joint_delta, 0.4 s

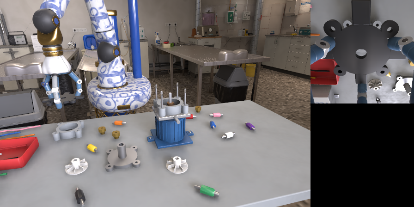R joints 47 10 17 123 -4 48 -86, 363 -180 937, 0 0 -100, 52 86 0, 96, tips 0 -52 147, 43 24 146, -57 33 147. Torso joints 494. Base. Camera 1085 -8 1160, -91 21 -36, 23 97 -3

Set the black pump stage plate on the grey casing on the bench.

R480552494507474444533486t500521497i472484492m531484499 B500500500
